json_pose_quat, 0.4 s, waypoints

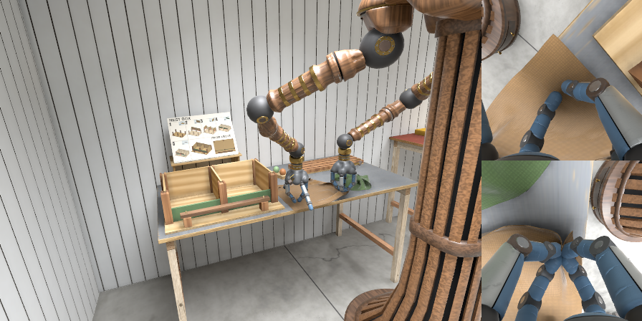R 519 14 38, 0 0 -100, -70 72 0, 2, tips 0 -12 173, 11 0 172, 1 9 172, -9 -2 171. L 537 295 28, 0 0 -100, 2 100 0, 6, tips 0 13 179, 146 0 157, 0 -13 179, -146 0 158. Base. Camera -647 953 683, 92 -27 -30, -31 -95 -7
{"right": {"position": [0.519, 0.014, 0.038], "rotation": [0.000, 0.375, -0.927, 0.000], "gripper": 0.002, "thumb": [0.000, -0.012, 0.173], "index": [0.011, 0.000, 0.172], "middle": [0.001, 0.009, 0.172], "ring": [-0.009, -0.002, 0.171]}, "left": {"position": [0.537, 0.295, 0.028], "rotation": [0.001, -0.008, -1.000, 0.000], "gripper": 0.006, "thumb": [0.000, 0.013, 0.179], "index": [0.146, 0.000, 0.157], "middle": [0.000, -0.013, 0.179], "ring": [-0.146, 0.000, 0.158]}, "base": [0.000, 0.000, 0.000]}

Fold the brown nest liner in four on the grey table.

{"right": {"gripper": 0.000, "thumb": [0.000, 0.006, 0.160], "index": [-0.017, 0.000, 0.151], "middle": [0.000, -0.018, 0.150], "ring": [0.017, 0.000, 0.151]}, "left": {"position": [0.553, 0.301, 0.022], "rotation": [0.000, -0.008, -1.000, 0.000], "gripper": 0.007, "index": [0.146, 0.000, 0.158]}}
